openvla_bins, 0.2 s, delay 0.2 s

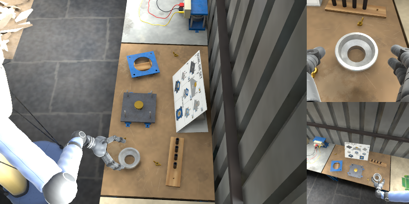R -177 285 1843, 77 38 51, -5 84 -54, 135, tips 0 -80 177, 15 78 178, -15 78 178. Base. Camera 1811, -1 -54 -84

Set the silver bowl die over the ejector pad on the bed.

138 136 139 128 128 128 227 128 128 128 128 128 128 128 128 128 128 128 128
